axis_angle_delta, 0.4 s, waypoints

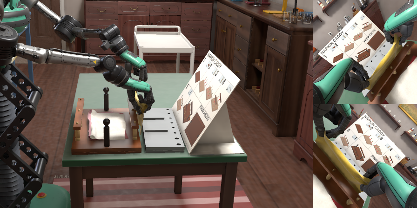R 511 -323 883, 18 -1 -98, 95 26 17, 0, tips 14 35 125, 20 48 121, 5 49 120, -10 38 59, -21 37 55. L 503 -137 911, 3 -2 -100, -94 35 -4, 0, tips 12 -35 125, 21 -48 121, 4 -49 120, -10 -38 58, -21 -37 55. Base. Camera 365 -1682 1406, 13 93 -34, 99 -13 3

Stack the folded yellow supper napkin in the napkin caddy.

right position: -1.6 -0.1 -0.3; rotation: -0.57 -0.80 -0.19 1.0; thumb: 0.1 0.3 -0.1; index: 0.0 -0.2 -0.1; middle: 0.0 0.0 0.0; ring: 0.0 0.0 0.0; little: 0.1 0.0 0.0
left position: -1.8 0.0 -0.5; rotation: 0.52 0.85 -0.05 0.4; thumb: 0.0 -0.3 -0.1; index: 0.0 0.2 -0.1; middle: 0.0 0.1 0.0; ring: 0.0 0.0 0.1; little: 0.1 0.0 0.0
base: 0.0 0.0 0.0
